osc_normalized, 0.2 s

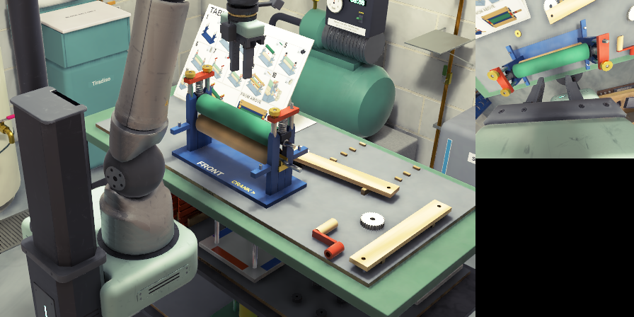R 410 87 287, -1 0 -100, -20 -98 1, 42. Base. Camera -645 -963 904, 62 61 -50, 71 -70 2

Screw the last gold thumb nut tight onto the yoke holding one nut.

[0.075, 0.070, -0.046, 0.004, -0.007, 0.312, 0.24, 0.000, 0.000, 0.000]
